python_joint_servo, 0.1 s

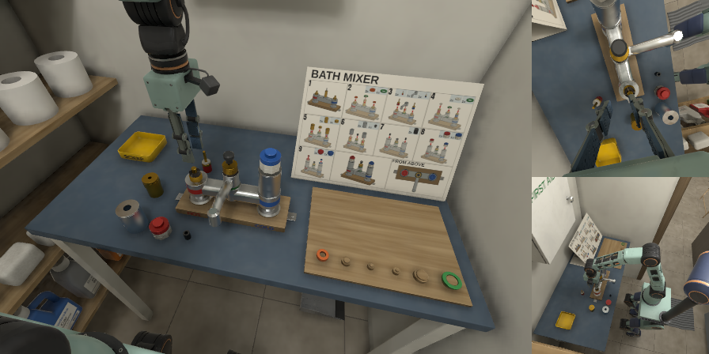R joints -1 18 3 109 -2 53 -84, 472 30 164, 1 0 -100, -100 2 -1, 38. Torso joints 319. Base. Camera 62 -217 528, 69 12 -71, 19 -98 2
arm.servo_j([-0.021, 0.306, 0.057, 1.911, -0.027, 0.917, -1.464])
arm.gripper.move(0.038)
torso.move(0.319)
base.move(0.000, 0.000, 0.000)

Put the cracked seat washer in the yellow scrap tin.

arm.servo_j([-0.010, 0.286, 0.056, 2.005, -0.027, 0.853, -1.473])
